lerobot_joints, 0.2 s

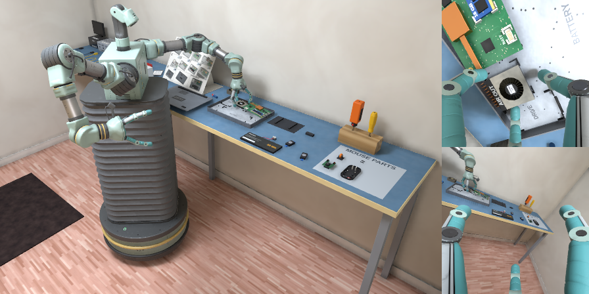R joints 32 136 -108 118 15 96 85, 177 -486 1100, 88 47 -8, 47 -88 -4, 142, tips 0 -82 147, 71 41 147, -71 41 147. L joints 90 33 -106 76 -109 79 -113, 611 208 857, 11 -8 -99, -69 -73 -2, 85, tips 0 48 146, 46 -30 146, -42 -24 146. Torso joints 346. Base. Camera 439 -1760 1788, 2 85 -53, 100 -3 -1
{"right_j1.pos": 31.5, "right_j2.pos": 135.9, "right_j3.pos": -107.9, "right_j4.pos": 118.1, "right_j5.pos": 14.7, "right_j6.pos": 96.4, "right_j7.pos": 84.5, "right_grip.pos": 100, "right_thumb_x.pos": 0.0, "right_thumb_y.pos": -81.8, "right_thumb_z.pos": 146.7, "right_index_x.pos": 70.7, "right_index_y.pos": 40.8, "right_index_z.pos": 146.7, "right_middle_x.pos": -70.7, "right_middle_y.pos": 40.8, "right_middle_z.pos": 146.7, "left_j1.pos": 90.1, "left_j2.pos": 32.5, "left_j3.pos": -105.6, "left_j4.pos": 75.7, "left_j5.pos": -109.3, "left_j6.pos": 79.0, "left_j7.pos": -113.0, "left_grip.pos": 60, "left_thumb_x.pos": 0.0, "left_thumb_y.pos": 47.7, "left_thumb_z.pos": 146.5, "left_index_x.pos": 46.1, "left_index_y.pos": -30.3, "left_index_z.pos": 146.3, "left_middle_x.pos": -42.0, "left_middle_y.pos": -24.5, "left_middle_z.pos": 146.5, "t1.pos": 345.7, "forward.pos": 0.0, "left.pos": 0.0, "turn_left.pos": 0.0}

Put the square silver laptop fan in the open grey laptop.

{"right_j1.pos": 31.6, "right_j2.pos": 135.9, "right_j3.pos": -107.9, "right_j4.pos": 118.0, "right_j5.pos": 14.7, "right_j6.pos": 96.4, "right_j7.pos": 84.5, "right_grip.pos": 100, "right_thumb_x.pos": 0.0, "right_thumb_y.pos": -81.8, "right_thumb_z.pos": 146.7, "right_index_x.pos": 70.7, "right_index_y.pos": 40.8, "right_index_z.pos": 146.7, "right_middle_x.pos": -70.7, "right_middle_y.pos": 40.8, "right_middle_z.pos": 146.8, "left_j1.pos": 91.1, "left_j2.pos": 32.4, "left_j3.pos": -105.9, "left_j4.pos": 76.0, "left_j5.pos": -109.0, "left_j6.pos": 80.1, "left_j7.pos": -113.7, "left_grip.pos": 61, "left_thumb_x.pos": 0.0, "left_thumb_y.pos": 48.1, "left_thumb_z.pos": 147.0, "left_index_x.pos": 52.1, "left_index_y.pos": -24.3, "left_index_z.pos": 146.2, "left_middle_x.pos": -41.6, "left_middle_y.pos": -24.4, "left_middle_z.pos": 146.4, "t1.pos": 345.7, "forward.pos": 0.1, "left.pos": -0.1, "turn_left.pos": 0.0}
